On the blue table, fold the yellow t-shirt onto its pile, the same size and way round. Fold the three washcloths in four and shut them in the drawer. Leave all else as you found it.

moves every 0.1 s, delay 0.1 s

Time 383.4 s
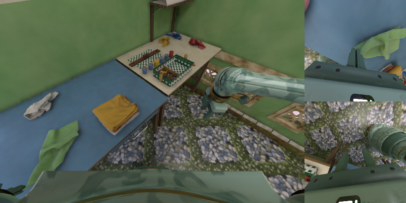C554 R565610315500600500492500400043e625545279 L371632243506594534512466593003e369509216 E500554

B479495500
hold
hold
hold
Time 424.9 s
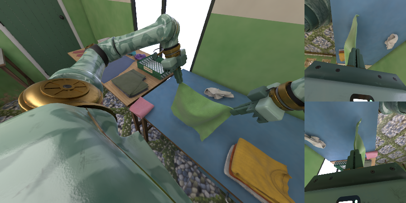C549 R576575308483591537429514431003e607540219 L534575349538591483567486573002e444547355 E552549

hold
hold
hold
hold
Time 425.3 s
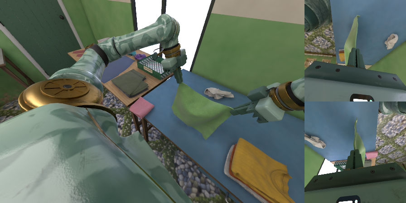C549 R576575308483591537429514431003e607540219 L534575349538591483567486573002e444547355 E552549

hold
R501500500 L500499499 B500501500
L501499499 B499502499
R501499499 L501500499 B498503498
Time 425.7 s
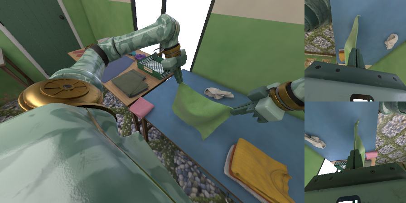C549 R576575308483591537429514431003e607541220 L534575349538591483567486573002e444547355 E552549

R502499499500500500500 L501500498500499500500 B498504498
R503499499500499500500 L502499498 B498505497
R503500500 L503499499 B497505496
R504500499 L503500499500499500500 B497506496
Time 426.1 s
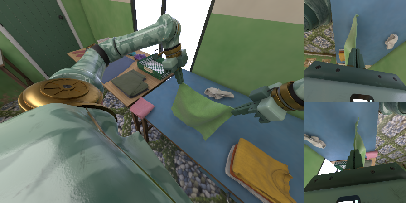C549 R577575308482591536429514430003e607541219 L535575348538591483567486573002e446547356 E552549

R504499498500499500500 L502499497 B496508495
R505499499 L503499498500499499500 B496509495
R505499500500499500500 L503500498500499499500 B496509495
R506499500 L504500497500498500500 B495510494
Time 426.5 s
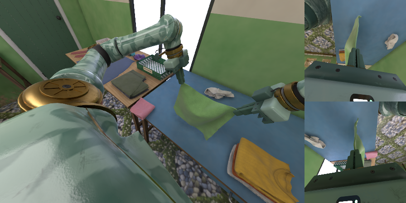C549 R579575307482591536430514429003e607541219 L537575348538591483566486574002e447548356 E552549

R507500499500499500500 L505499496 B494511493
R506499499 L505499497501499500500 B494511493
R507499499500499500500 L505500497501498500500 B494512492
R508500499500498500500 L505500497500498500500 B494513492
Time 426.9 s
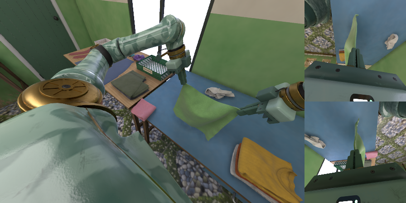C549 R582575307481592536432514428003e608541218 L539575346539591484564486575002e449548356 E552549

R508500500 L506499497500498500500 B494513492
R508500500500499500500 L506499497 B493513492
R508499499500499500500 L506499496500498499500 B493514491
R508499499500498500500 L506499496500498499500 B493515491
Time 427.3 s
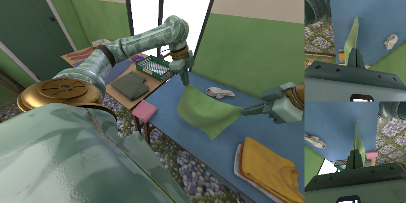C549 R586576307480592535434514426003e608542217 L541575345539591485562486577002e452548356 E552549

R509499500 L506500497500498500500 B493515491
R509500500500498500500 L507500497500498500500 B493515491
R510500499 L507499496500498500500 B492515491
R509500499501499500500 L507499496500498500500 B492515490
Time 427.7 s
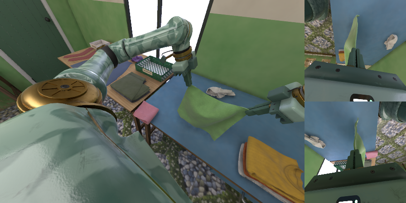C549 R590575307479592534436514424003e608542217 L544575344539591486560486579002e454549357 E552549

R509499499501498500500 L506499496501498500500 B493515490
R509499500500498500500 L507500497501498500500 B493515491
R509500501 L507500497500498500500 B492515491
R509499500500499499500 L506499497500498499500 B492515491
